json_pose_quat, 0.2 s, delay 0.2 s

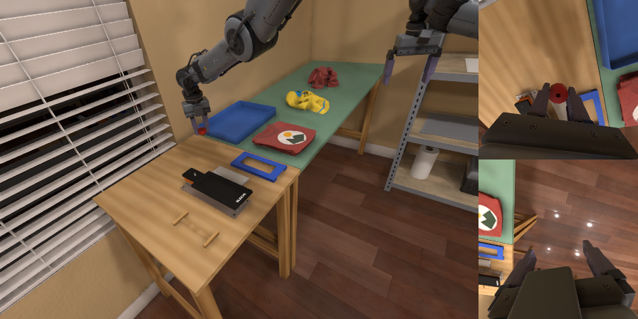R 463 17 297, 0 0 -100, 0 -100 0, 94. L 403 698 148, 0 1 -100, 56 -83 0, 34. Base. Camera -341 304 575, 77 27 -58, 24 -96 -12
{"right": {"position": [0.463, 0.017, 0.297], "rotation": [0.000, -1.000, 0.000, 0.000], "gripper": 0.094}, "left": {"position": [0.403, 0.698, 0.148], "rotation": [0.003, -0.955, -0.296, -0.001], "gripper": 0.034}, "base": [0.000, 0.000, 0.000]}

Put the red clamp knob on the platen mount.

{"right": {"position": [0.463, 0.016, 0.298]}, "left": {"position": [0.354, 0.692, 0.136], "rotation": [0.003, -0.929, -0.371, -0.002], "gripper": 0.024}}
